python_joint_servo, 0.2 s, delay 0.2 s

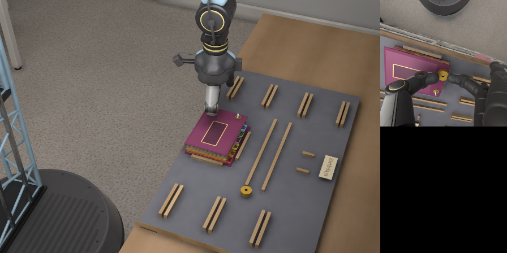R joints -10 69 0 107 8 4 -95, 609 98 74, 0 1 -100, -13 99 1, 16, tips 0 -22 158, 30 110 168, 0 18 160, -30 103 172. Torso joints 852. Camera 867 -978 1002, -21 71 -67, 96 28 -1
arm.servo_j([-0.174, 1.211, -0.001, 1.864, 0.137, 0.064, -1.665])
arm.gripper.move(0.016)
arm.move_thumb(0.000, -0.022, 0.158)
arm.move_index(0.030, 0.110, 0.168)
arm.move_middle(0.000, 0.018, 0.160)
arm.move_ring(-0.030, 0.103, 0.172)
torso.move(0.852)

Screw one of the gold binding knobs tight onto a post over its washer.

arm.servo_j([-0.187, 1.212, -0.016, 1.859, 0.294, 0.072, -1.473])
arm.gripper.move(0.001)
arm.move_thumb(0.000, -0.010, 0.152)
arm.move_index(0.030, 0.100, 0.175)
arm.move_middle(0.000, 0.000, 0.150)
arm.move_ring(-0.030, 0.095, 0.175)
